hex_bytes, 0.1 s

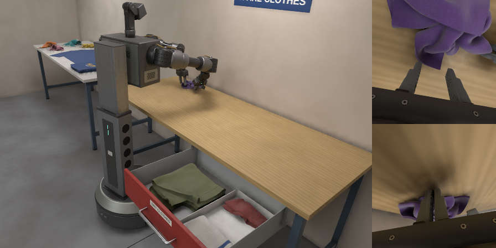R 113 770 2260, -29 80 53, -88 0 -48, 4. L 5 738 2303, 12 99 10, 63 0 -78, 46. Base. Camera 968, 2 44 90, 100 -4 0

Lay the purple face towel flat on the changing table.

800800800800800800F1D7FB80F85E800800800949800800800
